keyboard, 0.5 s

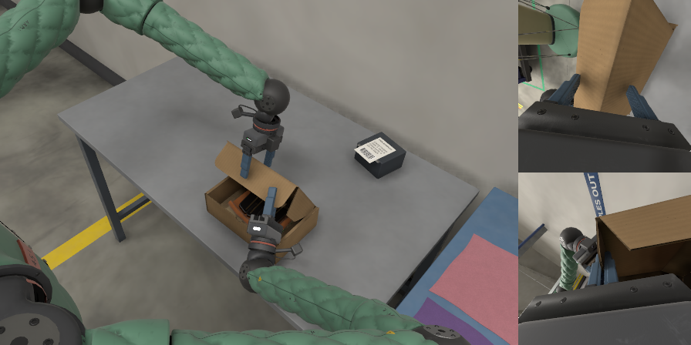R 40 835 743, 19 -47 86, 37 85 38, 2. L -3 834 832, -18 97 -19, 66 26 71, 84. Base. Camera 1052, 0 72 70, 100 -1 0

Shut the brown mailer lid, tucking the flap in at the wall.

R> d1 L> a1 f6 s2 x3
